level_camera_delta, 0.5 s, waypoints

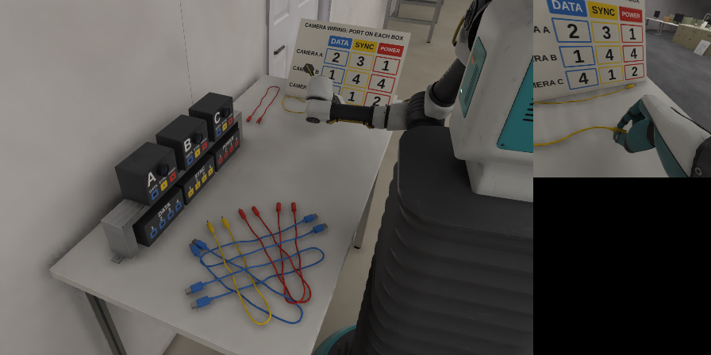R 210 678 1219, -20 88 43, 91 0 41, 0, tips 16 37 124, 16 57 125, 7 45 63, -10 43 56, -22 42 51. Base. Camera 722, 0 62 79, 100 -1 0

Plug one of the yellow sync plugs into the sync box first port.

R444520398501500500500t501508497i501492497m500500500r500500500l501499501 B500500500
